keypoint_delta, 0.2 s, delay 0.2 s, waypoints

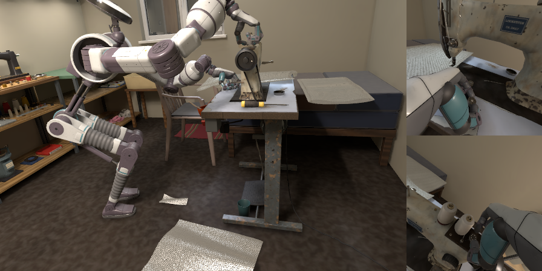R 215 112 1353, 0 100 0, 98 0 -19, 10, tips 24 37 133, 26 79 136, 8 54 93. L 148 371 1564, 24 75 -62, -93 0 -36, 8, tips 25 -37 133, 27 -76 135, 9 -56 78. Base. Camera 1132, -3 39 92, 100 8 0

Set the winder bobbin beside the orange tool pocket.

R493500500506500499498500501t500500500i500500500m500500500 L499500500510500505494500499t500496499i500505497m500500500 B500500500
